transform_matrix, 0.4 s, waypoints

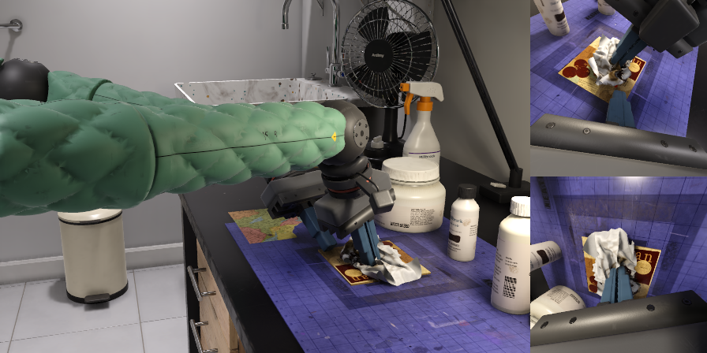R 1106 -115 784, 33 10 -94, -89 -31 -34, 2. L 1066 -43 780, 28 -72 -64, -93 -36 0, 0. Camera 743 -851 1144, 25 93 -28, 96 -27 -1
right matrix: 0.326 -0.886 0.331 1.106 -0.945 -0.311 0.098 -0.115 0.016 -0.344 -0.939 0.784; gripper: 0.002
left matrix: 0.226 -0.933 0.279 1.066 -0.596 -0.359 -0.718 -0.043 0.770 -0.004 -0.637 0.780; gripper: 0.000

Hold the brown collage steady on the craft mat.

right matrix: 0.323 -0.888 0.327 1.106 -0.946 -0.309 0.095 -0.116 0.017 -0.340 -0.940 0.783; gripper: 0.000
left matrix: 0.235 -0.933 0.272 1.065 -0.600 -0.359 -0.715 -0.044 0.764 0.005 -0.645 0.775
